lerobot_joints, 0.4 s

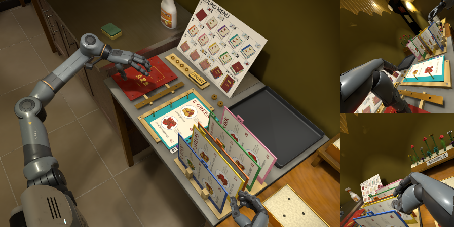R joints 62 108 -56 120 -15 18 -164, 537 -143 245, 12 94 -33, 99 -10 8, 9, tips 16 34 123, 25 60 125, 6 59 124, -14 59 121. L joints 6 99 -8 62 -17 71 101, 535 530 145, 37 -32 -87, -65 58 -49, 96, tips 17 13 122, 29 -106 123, 6 -107 125, -18 -107 121. Torso joints 449. Base. Camera 222 -327 1042, 30 53 -79, 87 -49 -1
{"right_j1.pos": 62.4, "right_j2.pos": 107.7, "right_j3.pos": -55.9, "right_j4.pos": 119.7, "right_j5.pos": -15.4, "right_j6.pos": 17.5, "right_j7.pos": -163.8, "right_grip.pos": 9, "right_thumb_x.pos": 16.5, "right_thumb_y.pos": 34.4, "right_thumb_z.pos": 123.1, "right_index_x.pos": 24.6, "right_index_y.pos": 59.6, "right_index_z.pos": 124.5, "right_middle_x.pos": 5.6, "right_middle_y.pos": 59.3, "right_middle_z.pos": 124.3, "right_ring_x.pos": -13.7, "right_ring_y.pos": 59.3, "right_ring_z.pos": 120.7, "left_j1.pos": 6.1, "left_j2.pos": 99.4, "left_j3.pos": -8.2, "left_j4.pos": 62.1, "left_j5.pos": -16.6, "left_j6.pos": 71.1, "left_j7.pos": 101.0, "left_grip.pos": 100, "left_thumb_x.pos": 16.9, "left_thumb_y.pos": 12.7, "left_thumb_z.pos": 122.0, "left_index_x.pos": 29.1, "left_index_y.pos": -106.0, "left_index_z.pos": 123.5, "left_middle_x.pos": 5.6, "left_middle_y.pos": -106.9, "left_middle_z.pos": 124.6, "left_ring_x.pos": -18.0, "left_ring_y.pos": -107.0, "left_ring_z.pos": 121.0, "t1.pos": 449.4, "forward.pos": 0.0, "left.pos": 0.0, "turn_left.pos": 0.0}

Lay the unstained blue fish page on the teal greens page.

{"right_j1.pos": 39.7, "right_j2.pos": 106.3, "right_j3.pos": -37.4, "right_j4.pos": 121.6, "right_j5.pos": -7.6, "right_j6.pos": 14.4, "right_j7.pos": -174.8, "right_grip.pos": 9, "right_thumb_x.pos": 17.0, "right_thumb_y.pos": 34.7, "right_thumb_z.pos": 123.3, "right_index_x.pos": 24.8, "right_index_y.pos": 59.9, "right_index_z.pos": 124.5, "right_middle_x.pos": 5.6, "right_middle_y.pos": 59.3, "right_middle_z.pos": 124.2, "right_ring_x.pos": -13.4, "right_ring_y.pos": 59.1, "right_ring_z.pos": 120.7, "left_j1.pos": 5.9, "left_j2.pos": 99.4, "left_j3.pos": -8.1, "left_j4.pos": 62.2, "left_j5.pos": -16.6, "left_j6.pos": 71.0, "left_j7.pos": 100.9, "left_grip.pos": 100, "left_thumb_x.pos": 16.8, "left_thumb_y.pos": 12.6, "left_thumb_z.pos": 122.0, "left_index_x.pos": 29.1, "left_index_y.pos": -106.0, "left_index_z.pos": 123.5, "left_middle_x.pos": 5.6, "left_middle_y.pos": -106.9, "left_middle_z.pos": 124.6, "left_ring_x.pos": -18.0, "left_ring_y.pos": -107.0, "left_ring_z.pos": 121.0, "t1.pos": 450.3, "forward.pos": 0.0, "left.pos": 0.0, "turn_left.pos": 0.0}
